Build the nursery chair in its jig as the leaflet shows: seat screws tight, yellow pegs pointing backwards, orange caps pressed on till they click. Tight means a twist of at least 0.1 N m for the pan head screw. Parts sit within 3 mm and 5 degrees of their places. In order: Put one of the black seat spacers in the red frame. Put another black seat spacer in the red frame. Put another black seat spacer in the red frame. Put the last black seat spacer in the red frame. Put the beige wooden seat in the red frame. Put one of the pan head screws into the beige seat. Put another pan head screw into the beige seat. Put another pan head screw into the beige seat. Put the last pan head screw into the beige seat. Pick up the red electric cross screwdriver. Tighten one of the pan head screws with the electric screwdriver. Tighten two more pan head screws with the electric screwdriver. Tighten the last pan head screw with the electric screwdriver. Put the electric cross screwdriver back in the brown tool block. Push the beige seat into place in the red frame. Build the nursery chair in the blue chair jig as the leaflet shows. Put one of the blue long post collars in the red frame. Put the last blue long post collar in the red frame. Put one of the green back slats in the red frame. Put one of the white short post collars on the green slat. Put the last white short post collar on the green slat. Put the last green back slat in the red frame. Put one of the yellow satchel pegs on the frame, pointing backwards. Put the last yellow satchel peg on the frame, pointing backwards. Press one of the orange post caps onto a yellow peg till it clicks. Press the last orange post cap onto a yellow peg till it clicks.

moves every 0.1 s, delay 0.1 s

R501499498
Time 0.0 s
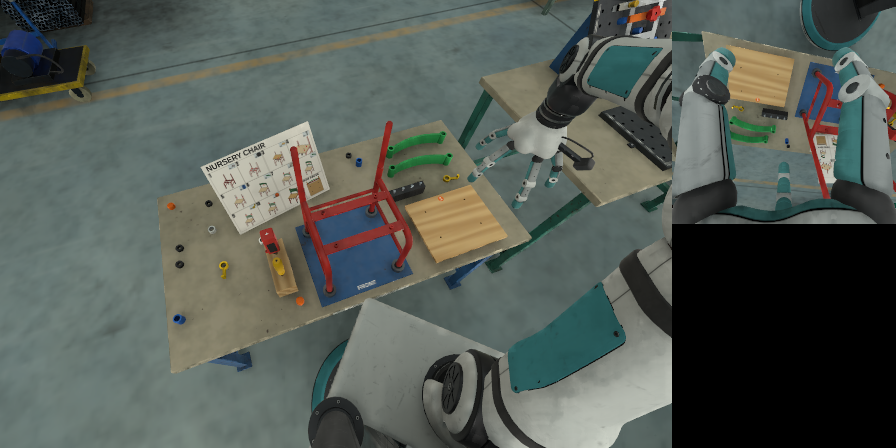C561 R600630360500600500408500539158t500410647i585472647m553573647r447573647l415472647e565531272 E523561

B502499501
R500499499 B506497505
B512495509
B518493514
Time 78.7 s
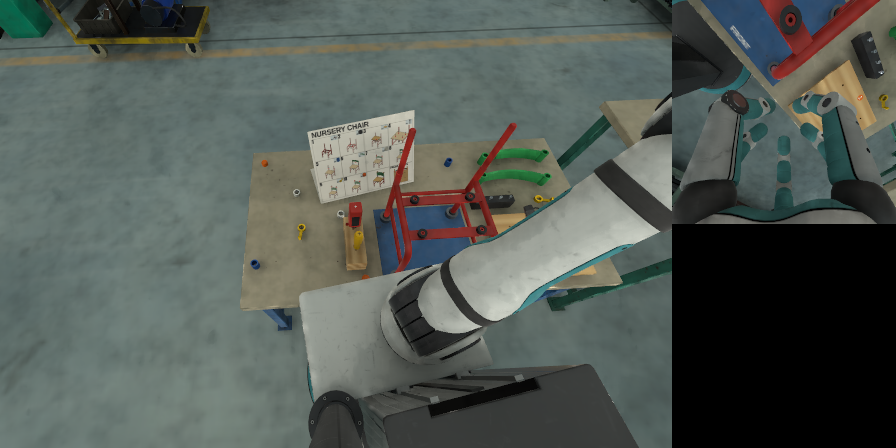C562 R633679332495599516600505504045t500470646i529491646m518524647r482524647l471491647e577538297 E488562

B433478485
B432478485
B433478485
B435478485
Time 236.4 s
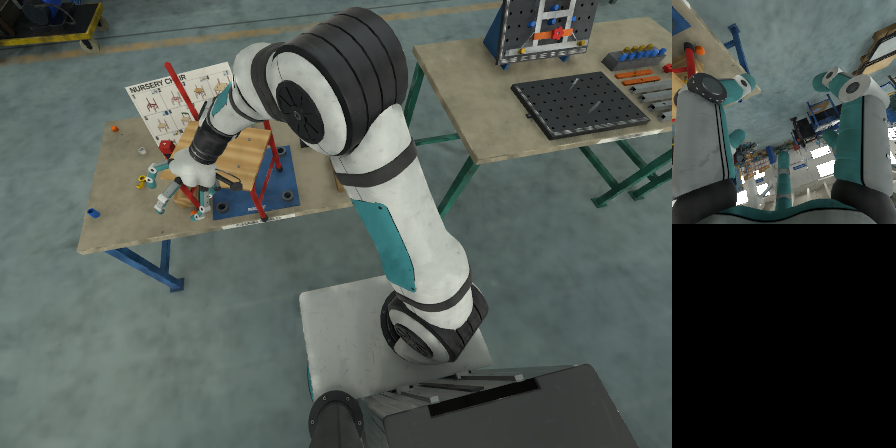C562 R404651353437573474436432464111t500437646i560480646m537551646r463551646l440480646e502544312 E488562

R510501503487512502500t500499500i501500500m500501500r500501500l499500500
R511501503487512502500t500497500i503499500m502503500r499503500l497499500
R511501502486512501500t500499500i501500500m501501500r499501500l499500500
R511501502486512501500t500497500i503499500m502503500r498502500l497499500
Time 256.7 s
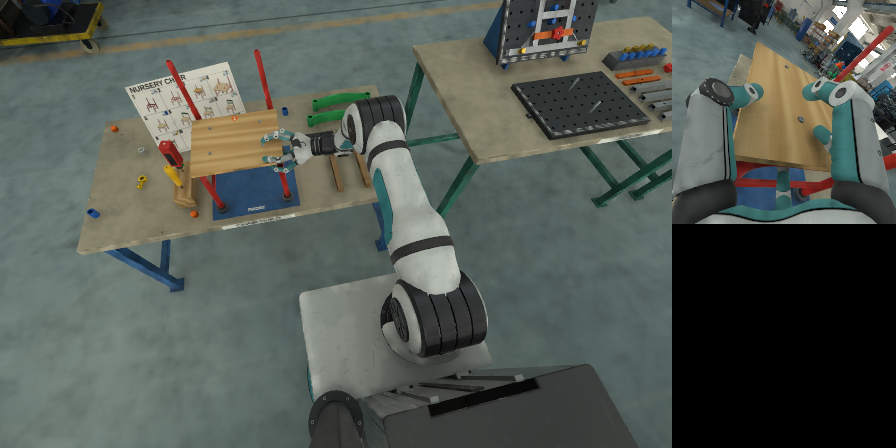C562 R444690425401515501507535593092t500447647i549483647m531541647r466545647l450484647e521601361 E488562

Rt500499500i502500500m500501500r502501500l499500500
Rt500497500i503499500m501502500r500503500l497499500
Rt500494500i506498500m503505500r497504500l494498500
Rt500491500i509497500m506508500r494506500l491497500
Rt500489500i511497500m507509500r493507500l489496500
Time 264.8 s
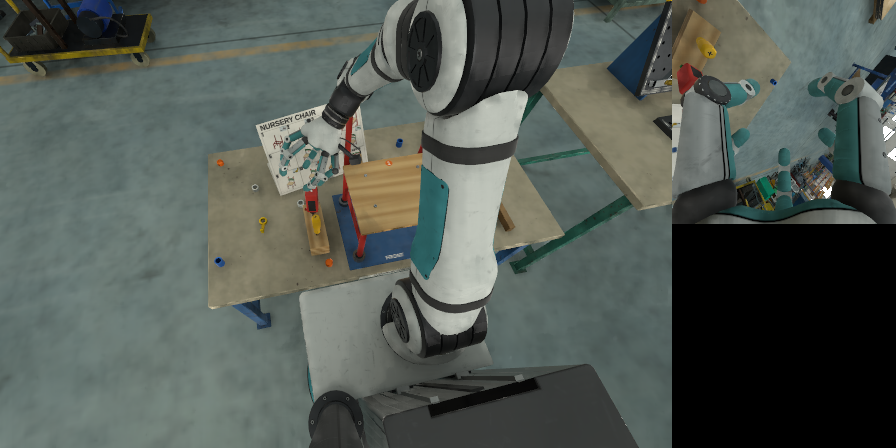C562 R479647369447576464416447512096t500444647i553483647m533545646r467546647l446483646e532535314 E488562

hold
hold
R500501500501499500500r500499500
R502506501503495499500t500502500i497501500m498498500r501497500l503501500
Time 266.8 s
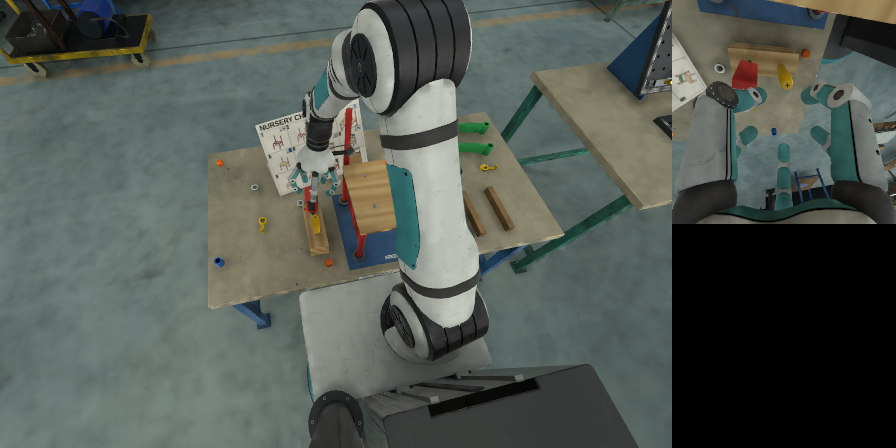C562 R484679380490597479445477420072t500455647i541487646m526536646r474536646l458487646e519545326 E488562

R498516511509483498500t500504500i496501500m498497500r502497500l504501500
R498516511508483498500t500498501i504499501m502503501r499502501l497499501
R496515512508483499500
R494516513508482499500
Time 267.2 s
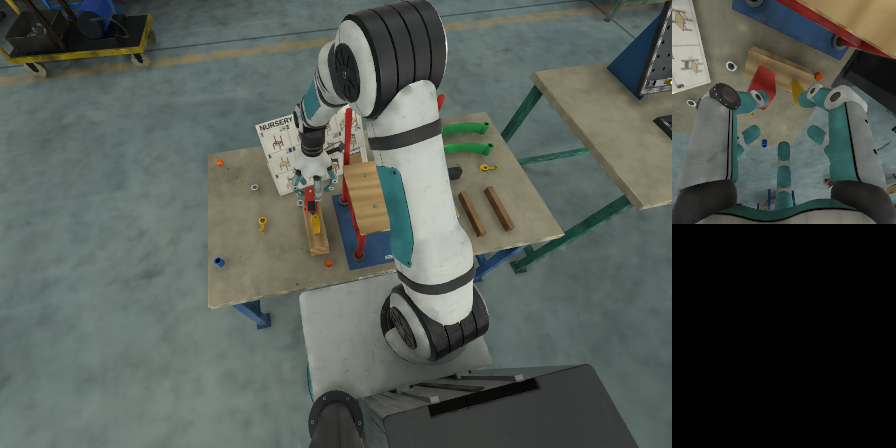C562 R483687385497599489468488406066t500458647i539487646m524533646r476533646l461487646e515549329 E488562

R493516513508482499500
R493515512506485499500
R494512510505488499500
R497507505503493500500
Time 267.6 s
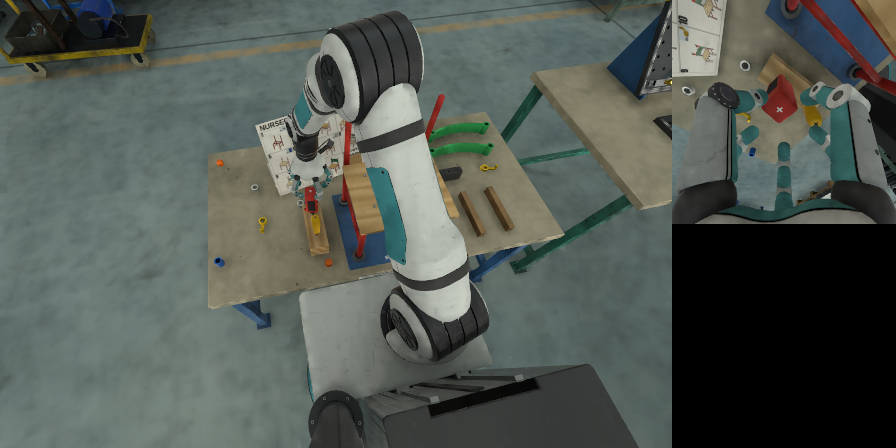C562 R480694391500600498491498400069t500457647i541487646m525535646r475534646l460487646e511553333 E488562

hold
hold
R501498499501500500500
hold
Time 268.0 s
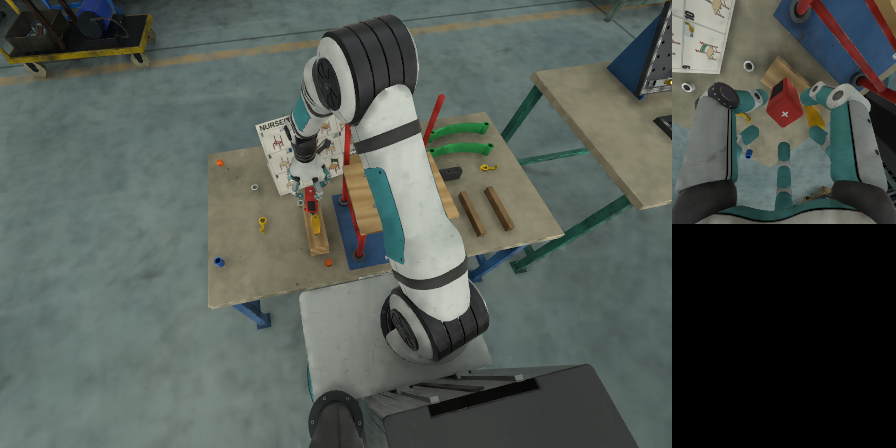C562 R479695392500600500496500400069t500457647i541487646m525535646r475534646l460487646e510555333 E488562

hold
hold
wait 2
R501506500
R502515500t500501500
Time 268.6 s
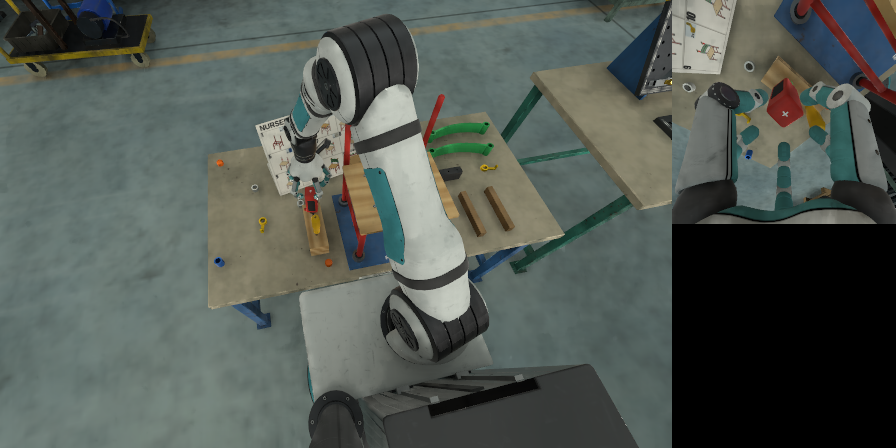C562 R479695392500600500496500400069t500457647i541487646m525535646r475534646l460487646e510554333 E488562

R502526499500499500500i499500500
R502534499500498500500m500499500l501500500
R502538499
R502536499500499501500t500502500i499500500r500499500
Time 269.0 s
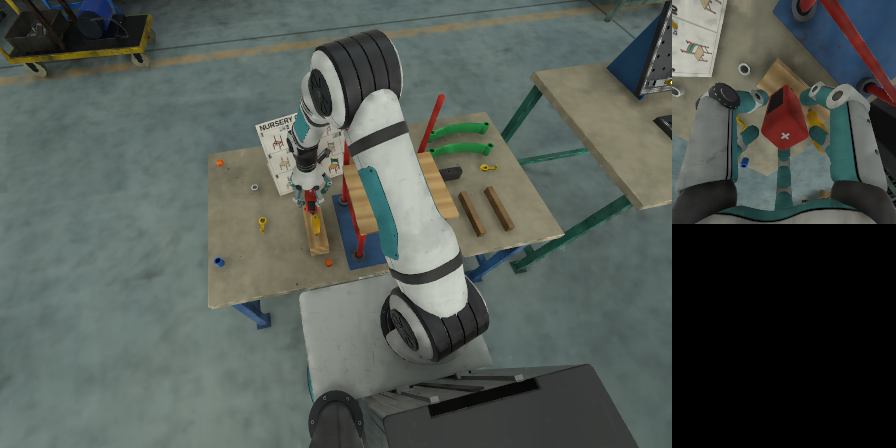C562 R479708392501600500498500400069t500458647i541487646m525534646r475534646l460487646e508561338 E488562

R502529499500499501500t500503500i497501500m498498500r501498500l503501500
R502523499t500507498i492503498m495493498r505493498l508503498
R501518500t500502500i498501500m499498500r501499500l502501500
R501515499t500503500i497501500m498497500r502498500l503501500
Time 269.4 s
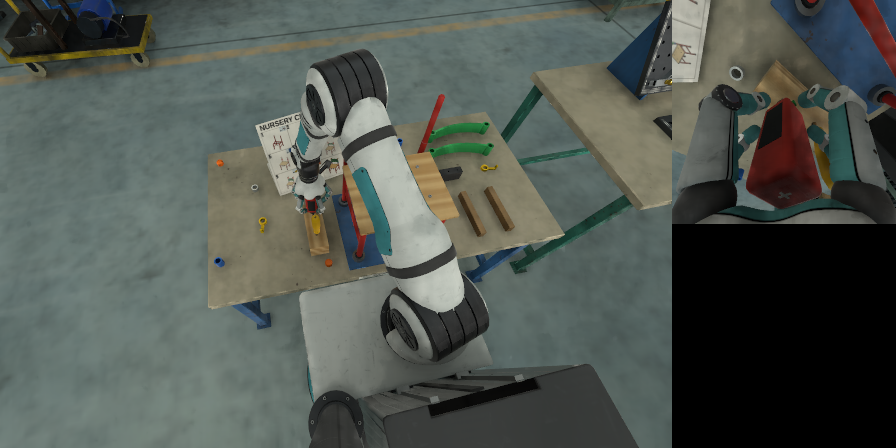C562 R480721392500600499498499400060t500463646i536488646m522530646r478531645l464488646e505570344 E488562

R501508499t500498501i502499501m501502501r499501501l498499501
hold
hold
Rt500502500i499500500m499499500r500500501l501500500
Rt500505500i496501500m498496500r502497500l504501500
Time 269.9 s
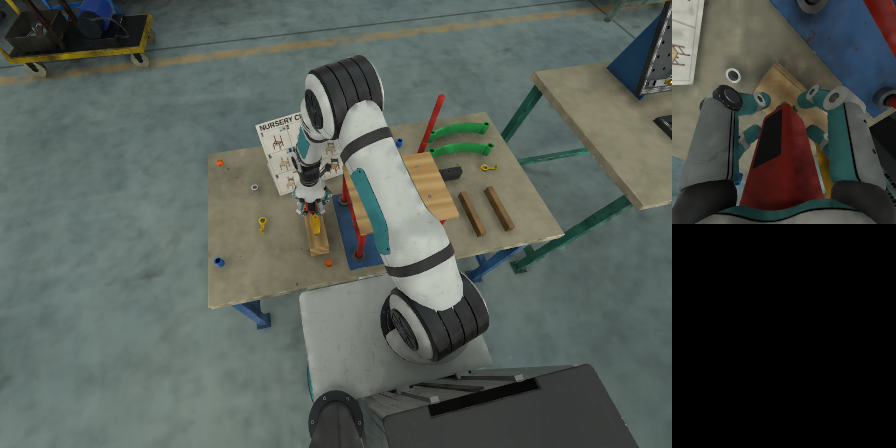C562 R480724392500600500498500400061t500462647i537488646m523531646r477531646l464488646e504574345 E488562

Rt500505500r503497500
Rt500505500i496502500m497496500r503496500l504502500
Rt500505500i496502500m500501500r500501500l504502500
Rt500505500i496501500m500501500r500501500l504502500
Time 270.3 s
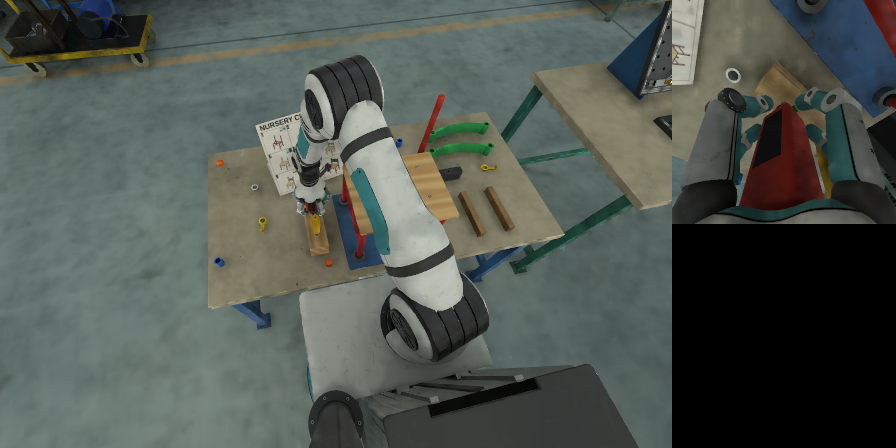C562 R480724392500600500498500400054t500467647i533489646m521528647r478530647l467489646e504574345 E488562

Rt500505500i496501500l504501500
Rt500505500i496501500l504501500
Rt500505500i496501500l504501500
Rt500505500i496501500l499500500
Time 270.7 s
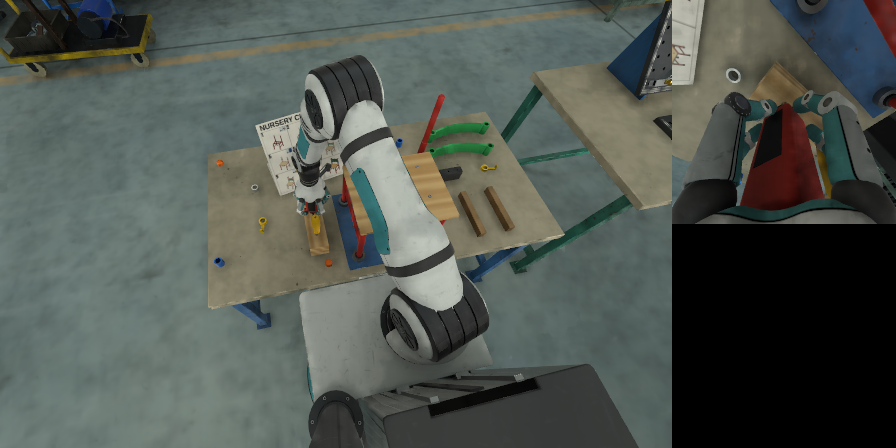C562 R479724392500600500498500400052t500473647i529491646m521530647r478531647l471491647e504574345 E488562

Rt500501500i496501500
Rt500505498i494502498m496494498r504493498l507502498
Rt500514492i481506490m487482491r513481491l523506489
Rt500523486i470510480m480472482r520471482l533510480
Rt500526484i467511477m479470480r522470480l535511478
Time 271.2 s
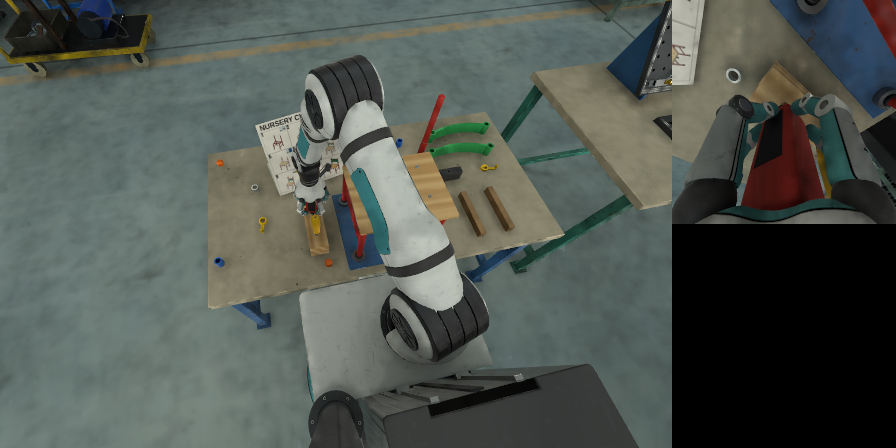C562 R480724392500600500498500400047t500476646i526492646m520528646r479529646l472491646e504574345 E488562

Ri468510478
Rt500524485i468509479r520471481
Rr519471481
Rl533510479
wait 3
R501498500
hold
Ri468508479
hold
hold
R501492500
R501485500
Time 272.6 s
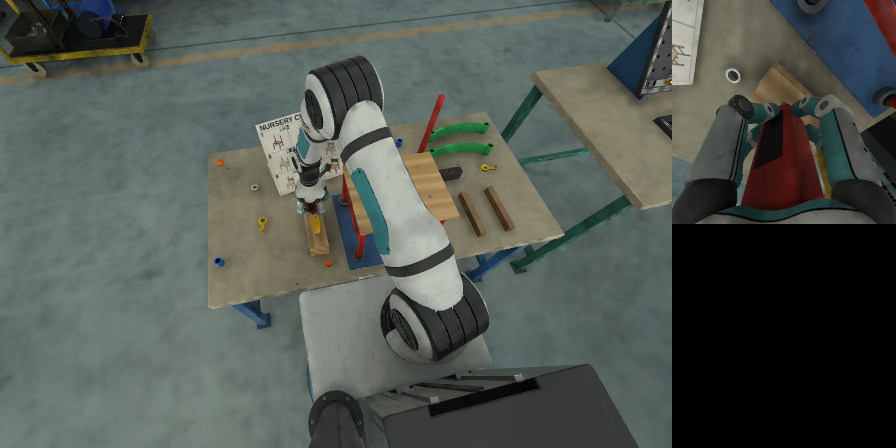C562 R480724392500600499498499400045t500477646i525493645m520527646r481528646l473492646e504574345 E488562

R501477499
R501471499
R501464499
R502460499i468507479r518470481
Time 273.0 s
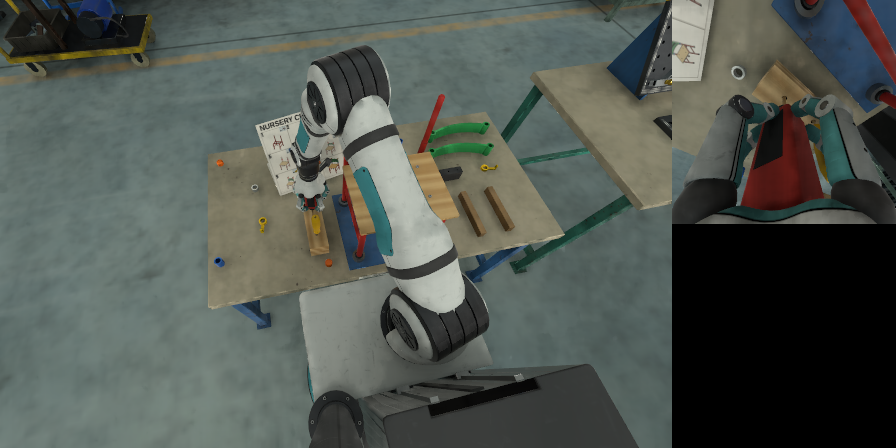C562 R480716392500600500498500400045t500477646i525493645m520527646r481528646l473492646e506567342 E488562

R503464498
R506469496
R511467492
R516459489
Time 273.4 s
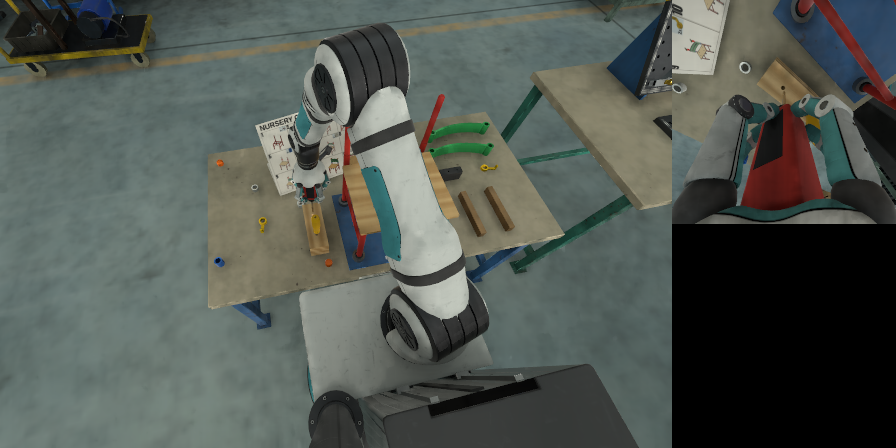C562 R481701391500600500498500400045t500477646i525493645m520527646r481528646l473492646e510557336 E488562

R520453486
R522452484
R523452484500502500500
R524453484499504500500
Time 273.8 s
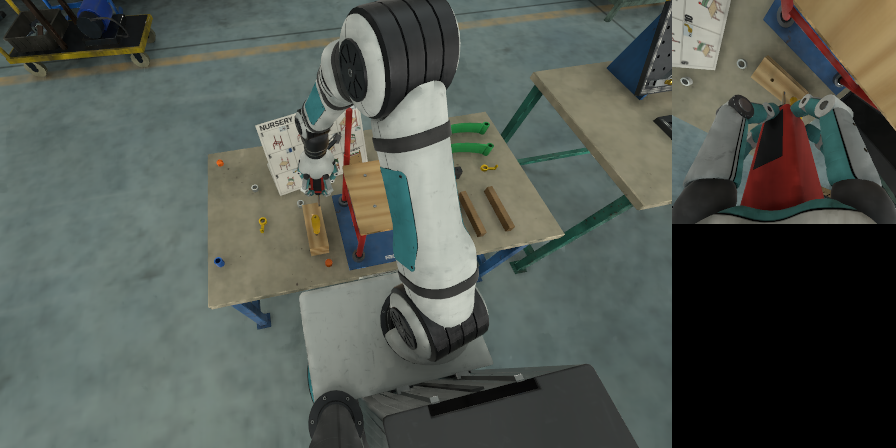C562 R488682386499600500498500400044t500477646i525493645m520527646r481528646l473492646e518544324 E488562

R527454484499505499500
R530456484499506499500i467506479m481471481l534511478
R534459485499507500500
R539462486500507500500
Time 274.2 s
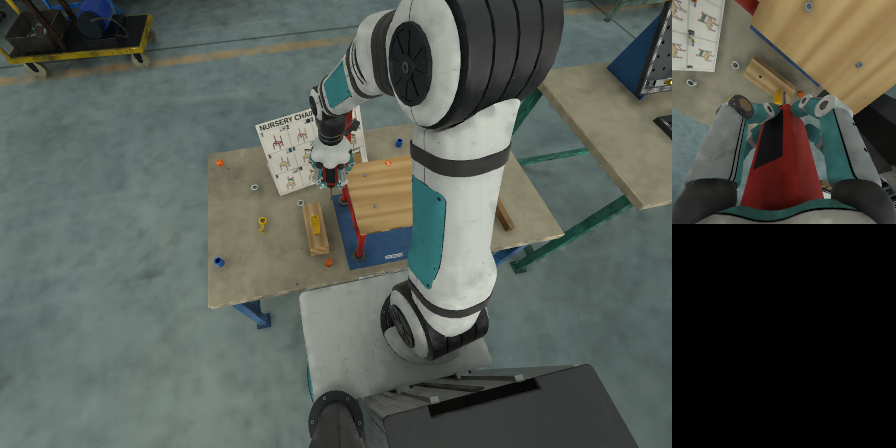C562 R499663379500600500491500400044t500477646i525493645m520527646r481528646l473492646e528533308 E488562

R543467487500507499500
R545472487499506499500
R545482488499504500500r516470482l534510478
R542492490500503500500
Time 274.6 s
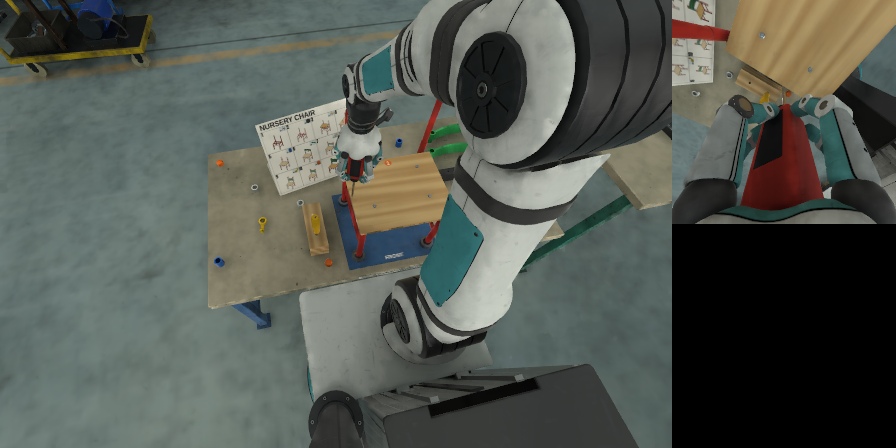C562 R516649374500600500481500402044t500477646i524492645m520527646r481528646l473492646e536528293 E488562

R531502493
R519508496
R509507498
hold
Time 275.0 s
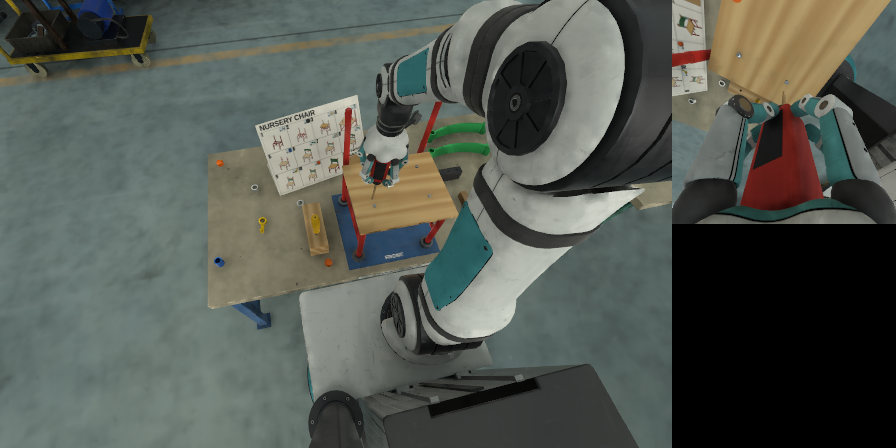C562 R529649371499600500479500402044t500477646i524493645m520527646r481528646l473492646e539527288 E488562

R502498499
hold
hold
hold
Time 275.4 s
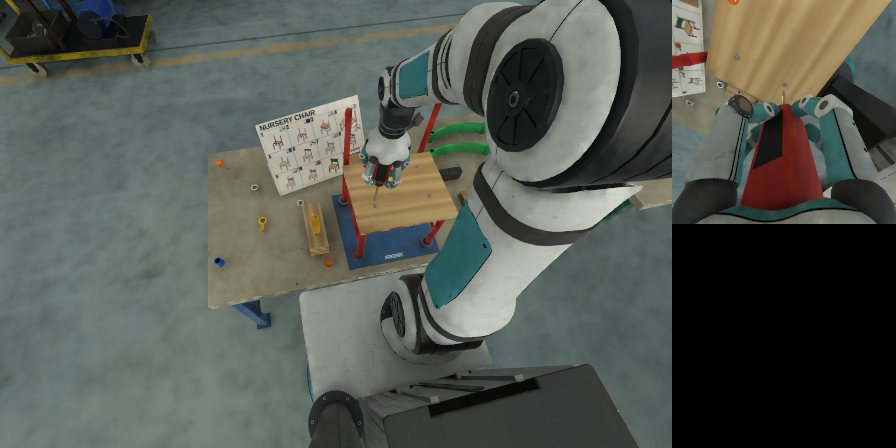C562 R530650371500600500479500402044t500477646i524493645m520527646r481528646l473492646e539527289 E488562

R501499499
R501500499
hold
hold
Ri467505479m481472482r515470482
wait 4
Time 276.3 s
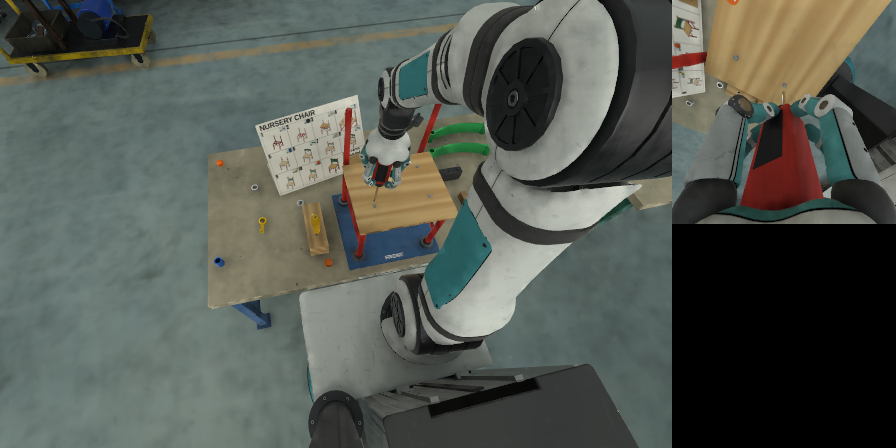C562 R530650370500600500479500402044t500477646i524492645m520527646r481528646l473492646e539527289 E488562

hold
R501504499501500498500
R501510498502499497500
R501511498501499498500
R501508499
